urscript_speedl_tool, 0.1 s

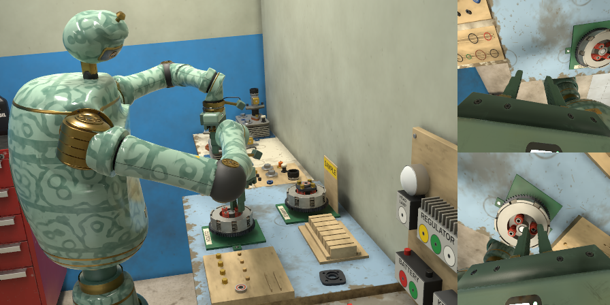R -19 581 1292, 0 100 1, 80 1 -60, 16. L -72 475 1527, 0 100 0, -21 0 -98, 45. Base. Camera 1519, -2 31 95, 100 7 0

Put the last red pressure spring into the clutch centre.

speedl(in_tool([-0.005, -0.003, 0.023, 0.00, 0.00, 0.00]), a=5) # right
rq_move(229) # right
speedl(in_tool([0.000, 0.000, 0.000, 0.00, 0.00, 0.00]), a=5) # left
rq_move(150) # left
set_base([0.000, 0.000, 0.00])
